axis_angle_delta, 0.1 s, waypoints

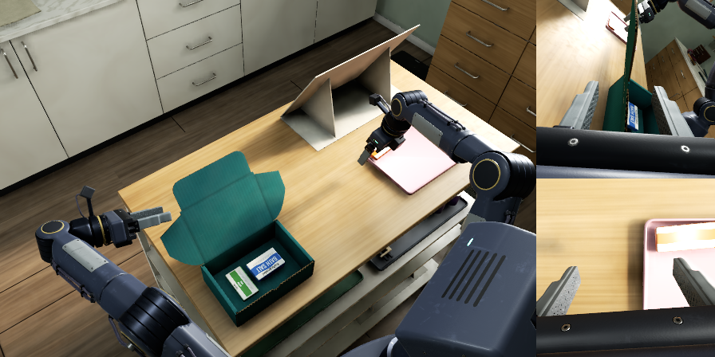R 563 -408 951, 27 5 -96, 17 -98 -1, 98. L 592 211 1064, -6 -98 -21, -80 -8 59, 56. Base. Camera -51 311 1928, 54 -32 -77, -52 -86 0

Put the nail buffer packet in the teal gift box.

right position: 2.1 -4.4 -0.8; rotation: -0.21 -0.07 -0.97 0.5
left position: 0.0 0.1 0.0; rotation: 0.72 0.27 0.64 0.4
base: 0.0 -0.1 0.0
